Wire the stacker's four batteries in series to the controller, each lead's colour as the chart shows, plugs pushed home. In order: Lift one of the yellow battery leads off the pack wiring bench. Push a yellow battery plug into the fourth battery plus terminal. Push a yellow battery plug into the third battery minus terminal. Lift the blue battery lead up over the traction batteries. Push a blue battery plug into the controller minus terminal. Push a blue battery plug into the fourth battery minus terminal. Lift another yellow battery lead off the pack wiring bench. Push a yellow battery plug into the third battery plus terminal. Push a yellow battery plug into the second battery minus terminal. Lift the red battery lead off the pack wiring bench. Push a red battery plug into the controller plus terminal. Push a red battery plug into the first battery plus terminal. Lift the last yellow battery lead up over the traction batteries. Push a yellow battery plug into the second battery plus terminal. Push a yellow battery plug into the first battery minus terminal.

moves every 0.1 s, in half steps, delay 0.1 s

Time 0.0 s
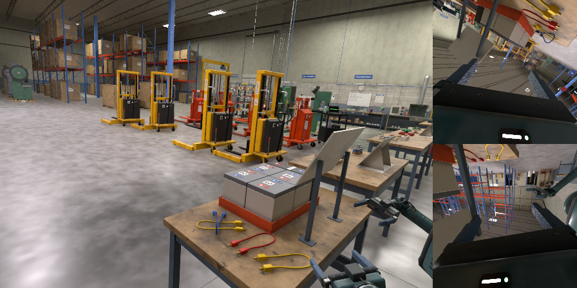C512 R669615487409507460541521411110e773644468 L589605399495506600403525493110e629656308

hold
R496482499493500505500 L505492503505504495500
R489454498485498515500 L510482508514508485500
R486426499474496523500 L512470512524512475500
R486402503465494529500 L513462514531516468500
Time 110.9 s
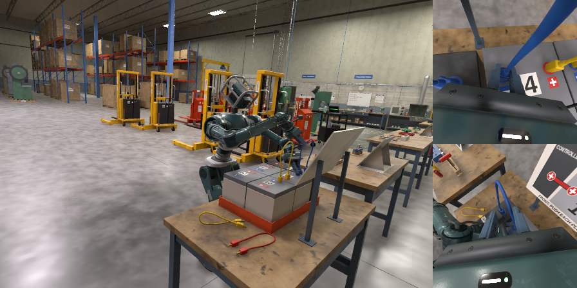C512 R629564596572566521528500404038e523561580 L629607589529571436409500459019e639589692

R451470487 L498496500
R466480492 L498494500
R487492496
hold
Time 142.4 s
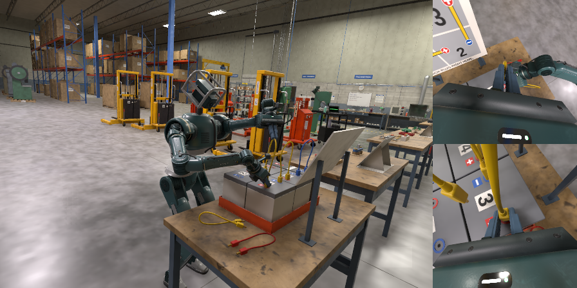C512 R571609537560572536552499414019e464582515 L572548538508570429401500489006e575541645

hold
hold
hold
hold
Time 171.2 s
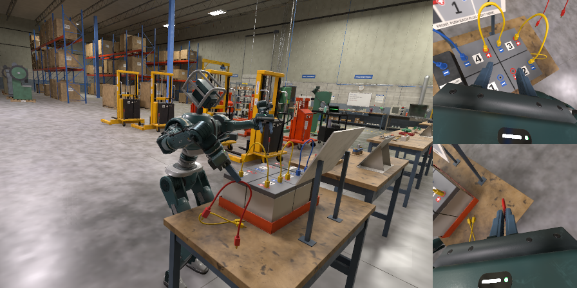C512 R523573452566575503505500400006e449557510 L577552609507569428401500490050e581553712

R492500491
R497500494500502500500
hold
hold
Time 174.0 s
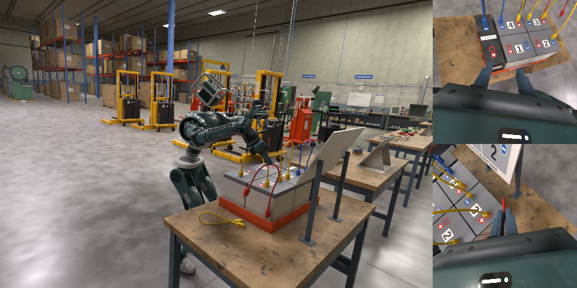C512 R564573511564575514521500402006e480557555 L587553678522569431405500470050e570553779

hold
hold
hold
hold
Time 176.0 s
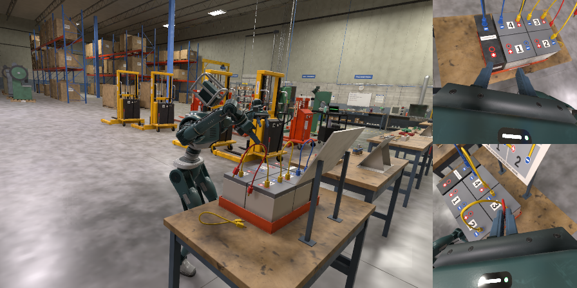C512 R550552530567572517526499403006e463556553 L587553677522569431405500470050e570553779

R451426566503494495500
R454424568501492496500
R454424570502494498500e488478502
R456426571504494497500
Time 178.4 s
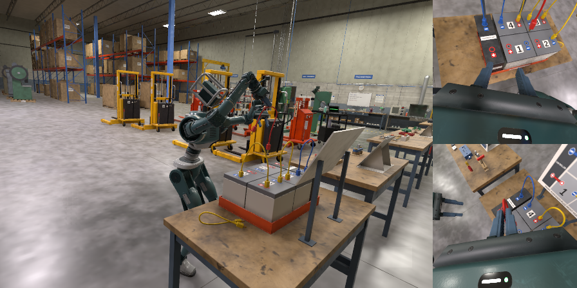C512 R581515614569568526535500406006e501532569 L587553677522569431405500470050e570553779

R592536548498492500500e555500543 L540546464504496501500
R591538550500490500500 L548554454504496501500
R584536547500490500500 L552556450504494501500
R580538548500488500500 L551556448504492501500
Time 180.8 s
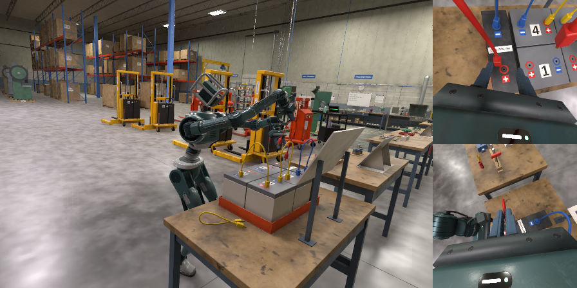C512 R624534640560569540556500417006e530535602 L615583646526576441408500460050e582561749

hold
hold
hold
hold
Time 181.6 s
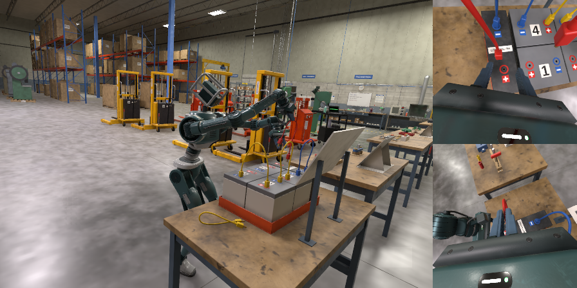C512 R624534640560569540556500417006e530535602 L615583647526576441408500460050e582561749

hold
hold
hold
hold
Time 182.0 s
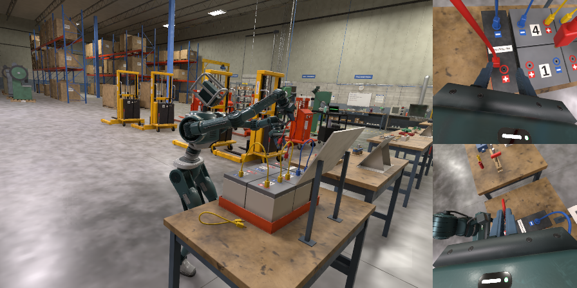C512 R624534640560569540556500417006e530535602 L615583647526576441408500460050e582561749

hold
hold
hold
hold
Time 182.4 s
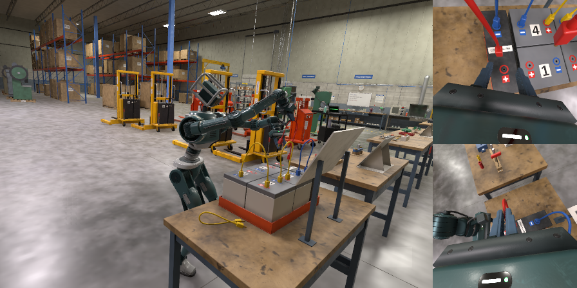C512 R624534640560569540556500417006e530535602 L615583647526576441408500460050e582561749

hold
hold
hold
hold
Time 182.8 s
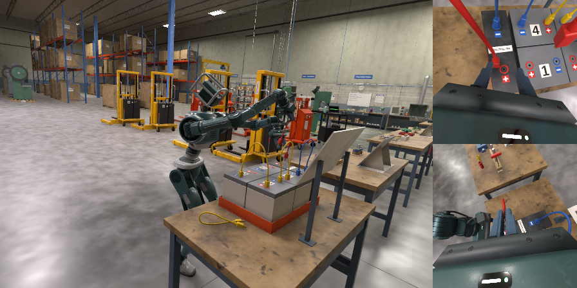C512 R624534640560569540556500417006e530535602 L615583647526576441408500460050e582561749

hold
hold
hold
hold
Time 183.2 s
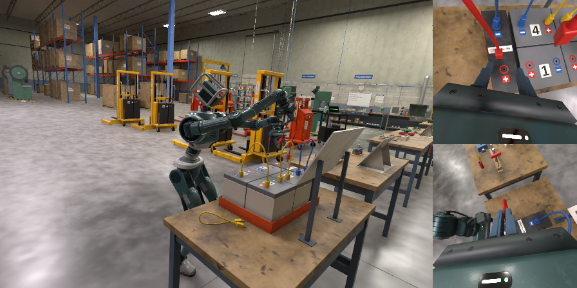C512 R624534640560569540556500417006e530535602 L615583646526576441408500460050e582561749

hold
hold
hold
hold
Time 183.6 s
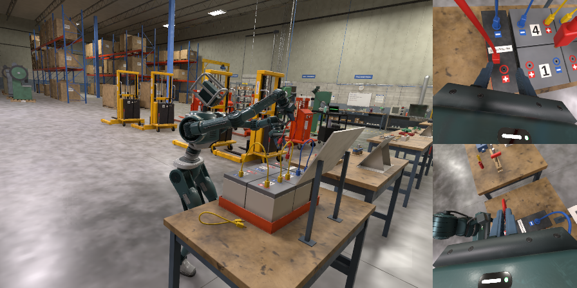C512 R624534640560569540556500417006e530535602 L615583646526576441408500460050e582561749

hold
hold
hold
hold
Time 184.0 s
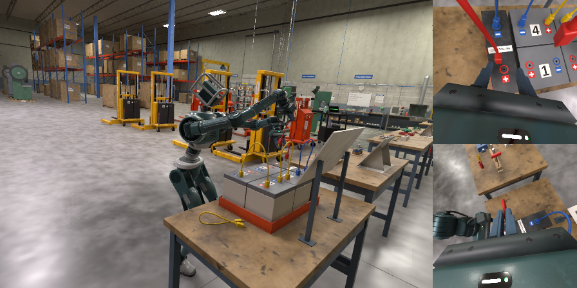C512 R624534640560569540556500417006e530535602 L615583647526576441408500460050e582561749

hold
hold
hold
hold
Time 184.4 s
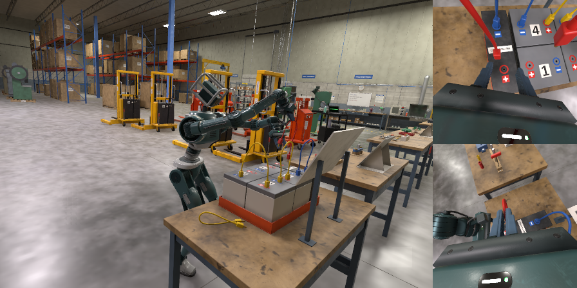C512 R624534640560569540556500417006e530535602 L615583647526576441408500460050e582561749

hold
hold
hold
hold
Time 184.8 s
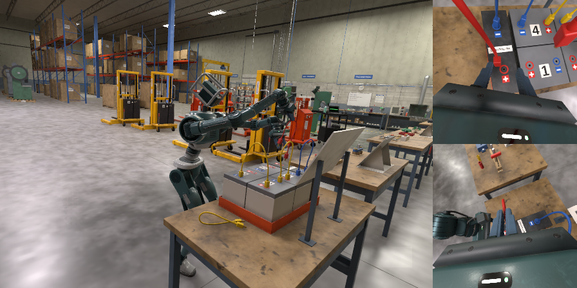C512 R624534640560569540556500417006e530535602 L615583647526576441408500460050e582561749

hold
hold
hold
hold
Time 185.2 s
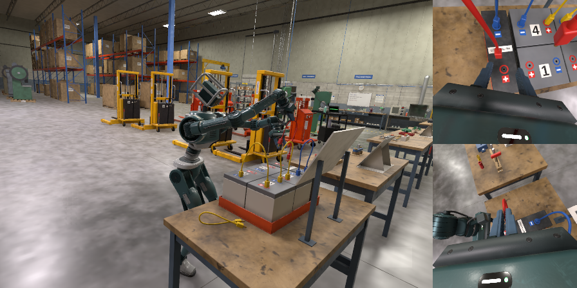C512 R624534640560569540556500417006e530535602 L615583646526576441408500460050e582561749

hold
hold
hold
hold
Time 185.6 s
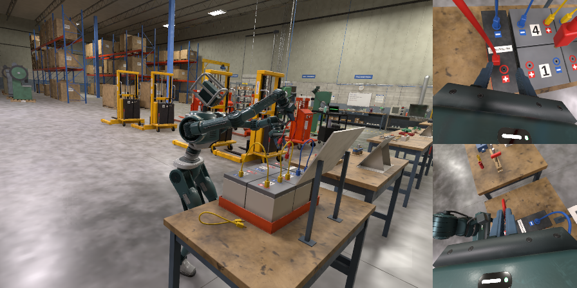C512 R624534640560569540556500417006e530535602 L615583647526576441408500460050e582561749

hold
hold
hold
R500516500 L507528497
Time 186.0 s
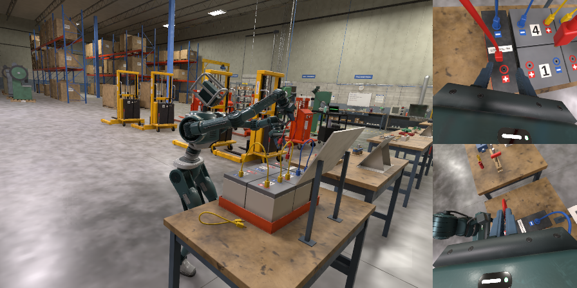C512 R624534640560569540556500417006e530535602 L615583647526576441408500460050e582561749

R500530500 L513556493
R500536498 L515568491
R498528498 L513560492
R498520500e495508487 L509550494500500500500
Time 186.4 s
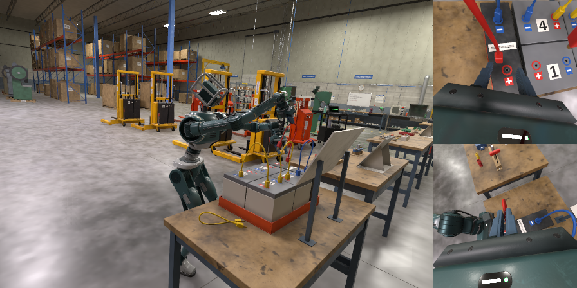C512 R624540639560570540556500417006e530539599 L618594645526576441409500460050e582566748

R500512500 L507540497
L506522497
L502508500
hold
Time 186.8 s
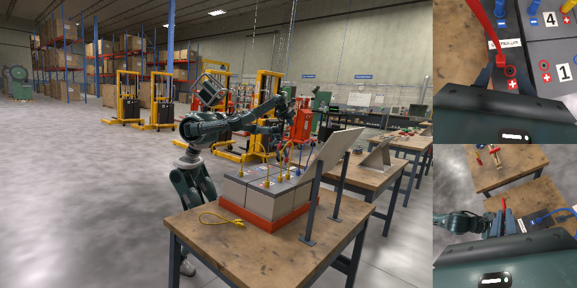C512 R624542640560569540556500417006e529540597 L620601644526576441409500460050e582570747

hold
L510504490500500500492
L523510481
L525512479502500500500
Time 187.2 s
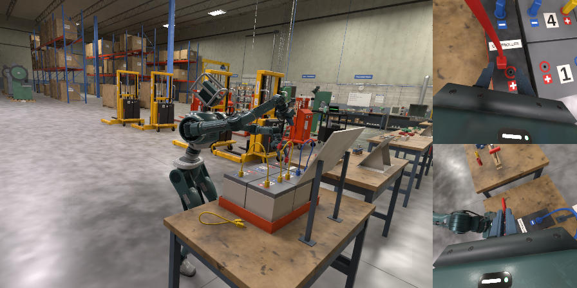C512 R624542640560569540556500417006e529540597 L621601643526576441409500460042e582570746

L519508484
L511502492
L504500497
hold
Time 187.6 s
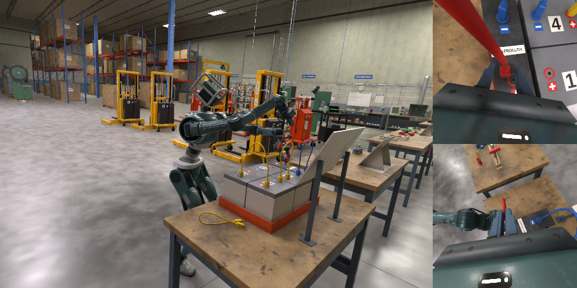C512 R624542640560569540556500417006e529540597 L625603640526577442409500460042e582571741

hold
hold
hold
L500500500500500500460
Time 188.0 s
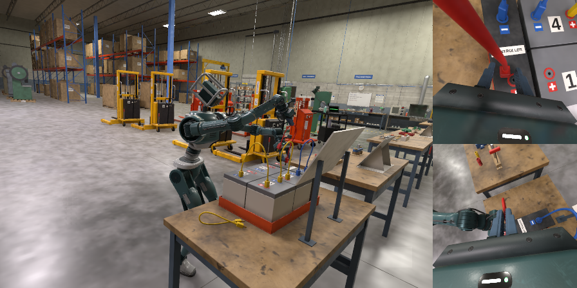C512 R624542640560569540556500417006e529540597 L624603640526577442409500459042e582571741

L500500500500500500460
L500500500500500500463
hold
hold
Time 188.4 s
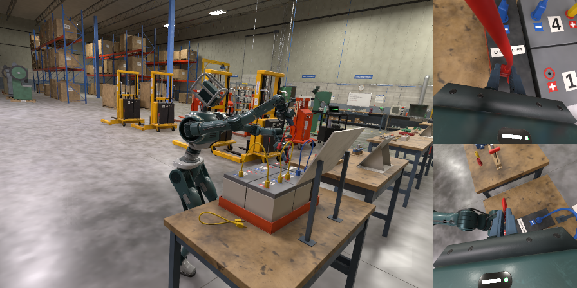C512 R624542640560569540556500417006e529540597 L624603640526577442409500459020e582571741

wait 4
L500502500
L500504500
hold
hold
R496502499 L498498500
R492504500 L496494501500500500500
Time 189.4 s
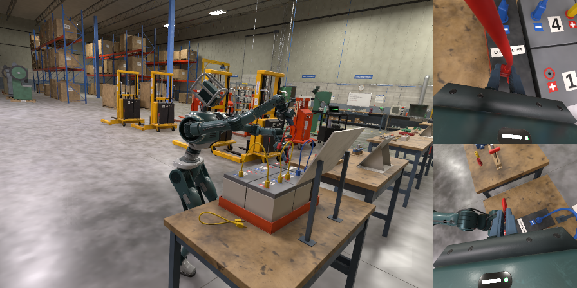C512 R624542640560569540556500417006e529540597 L624603640526577441409500459019e582571741

R489506498 L484490499496500499500
R489506498 L469492498491500498500
R490506500 L463498499491500496500e497502527
R490506500 L465500498491500496500
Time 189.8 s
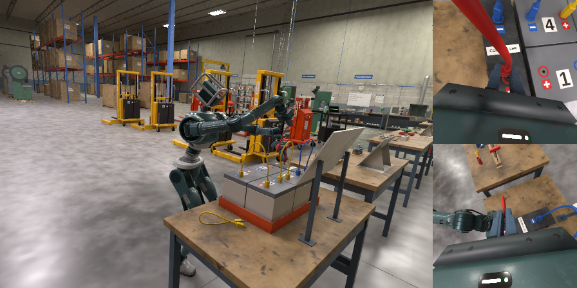C512 R622543639560569540556500417006e528542594 L621601640527575439409500459019e582571744

R489506498 L477500498
R489506498 L491506498
R489504498 L500512500
R490504500 L500516502
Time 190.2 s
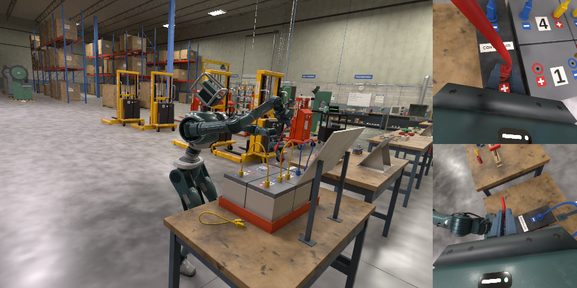C512 R620545639560569540556500417006e527543591 L616602639528572437409500459019e581572747

R494504499 L500512502
R498502500
hold
hold
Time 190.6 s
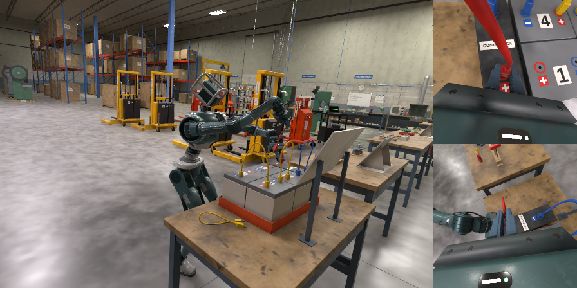C512 R618545639560569540556500417006e526544590 L616604640529572437409500459019e581573747

hold
hold
hold
hold
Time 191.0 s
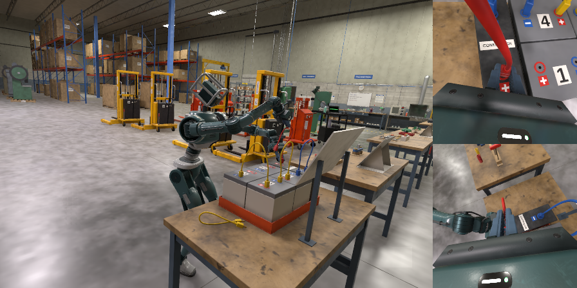C512 R618545639560569540556500417006e526544590 L616604640529572437409500459019e581573747

hold
hold
L502516498
L501532496
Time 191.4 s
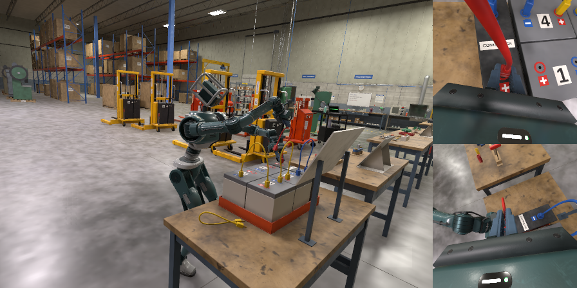C512 R618545639560569540556500417006e526544590 L616604640529572437409500459019e581573747

L503538493
L502538491
L504538491
L503532493
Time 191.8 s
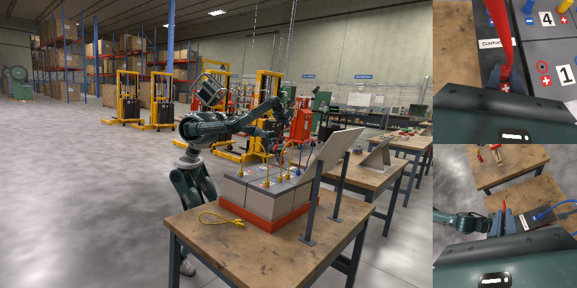C512 R618545640560569540556500417006e526544590 L616607640529571436409500459019e581574747

L502516498
L498504502
L498500502
L498496502
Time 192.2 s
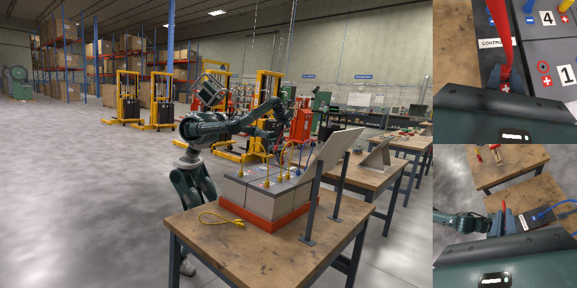C512 R619546639560570540556500417006e526544590 L616607640529571436409500459019e581575747

L498494502
hold
hold
hold
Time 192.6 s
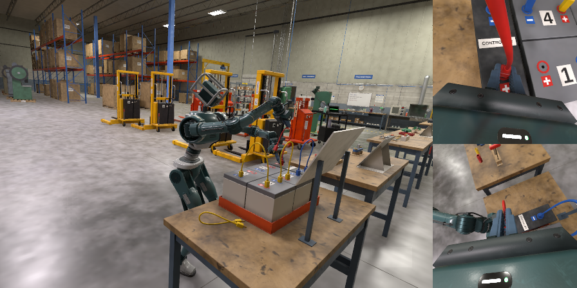C512 R619545639560570540556500417006e526544590 L616607640529572436409500459019e581575747

hold
hold
hold
hold
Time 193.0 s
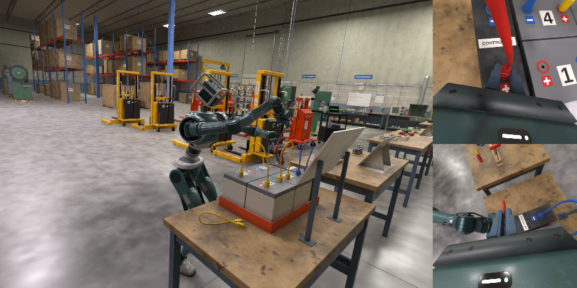C512 R619545639560570540556500417006e526544590 L616607640529572436409500459019e581575747

hold
hold
hold
hold
